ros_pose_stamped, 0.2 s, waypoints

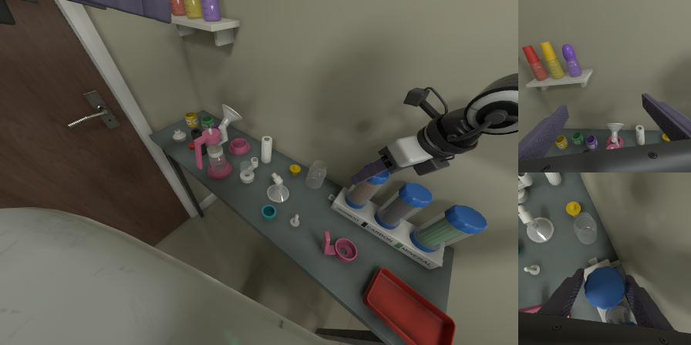R 532 -117 157, 26 22 -94, 65 -76 0, 71. L 379 344 484, 96 -5 -29, -7 -100 -6, 128. Base. Camera 142 31 507, 61 27 -75, 40 -92 0
right_pose: {position: {x: 0.5320, y: -0.1174, z: 0.1569}, orientation: {x: -0.924, y: -0.339, z: -0.163, w: 0.060}}
right_gripper: {position: 0.0707}
left_pose: {position: {x: 0.3789, y: 0.3445, z: 0.4838}, orientation: {x: -0.802, y: 0.046, z: -0.596, w: 0.003}}
left_gripper: {position: 0.1280}
base: {forward: 0.0000, left: 0.0000, turn_left: 0.000}

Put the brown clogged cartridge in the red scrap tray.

right_pose: {position: {x: 0.5332, y: -0.1205, z: 0.1559}, orientation: {x: -0.975, y: -0.140, z: -0.172, w: 0.025}}
left_pose: {position: {x: 0.3791, y: 0.3446, z: 0.4835}, orientation: {x: -0.802, y: 0.046, z: -0.596, w: 0.003}}
base: {forward: -0.0001, left: 0.0000, turn_left: 0.000}
